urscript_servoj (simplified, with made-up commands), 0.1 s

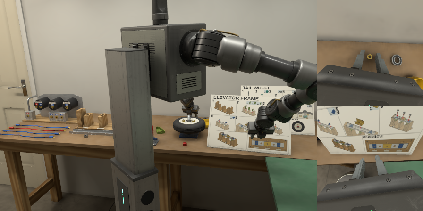R joints 69 44 -122 111 2 -28 -105, 485 -150 916, 45 54 -71, 76 -64 0, 30. L joints 56 41 -97 53 -18 -29 -57, 658 521 821, 56 32 -77, 50 -87 0, 32. Torso joints 886. Base. Camera -588 -946 1444, 52 81 -27, 83 -55 -5
right: servoj([1.2056, 0.7671, -2.1247, 1.9408, 0.0275, -0.4846, -1.8363])
right: rq_move(184)
left: servoj([0.9697, 0.7105, -1.6924, 0.9193, -0.3176, -0.4999, -0.9947])
left: rq_move(180)
set_torso([0.886])
set_base([0.000, 0.000, 0.0000])

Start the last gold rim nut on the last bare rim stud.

left: servoj([0.9646, 0.6978, -1.6932, 0.8897, -0.3114, -0.4838, -0.9996])
left: rq_move(255)
set_base([0.000, 0.000, 0.0002])
